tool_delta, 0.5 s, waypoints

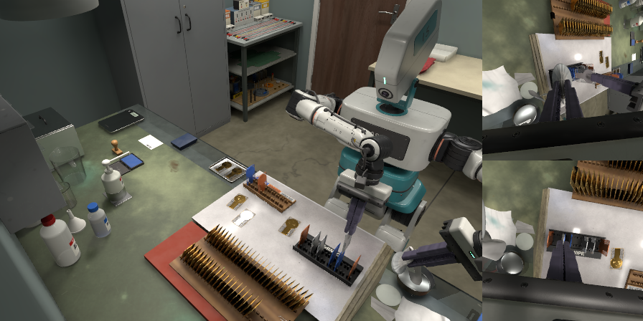R 294 738 638, -13 98 -17, -74 2 67, 1. L 402 702 506, -53 76 38, -56 -65 52, 10. Base. Camera 942, -2 60 80, 100 3 0

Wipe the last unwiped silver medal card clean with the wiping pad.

R506613471518499495499 L492556580459504500491 B500500500
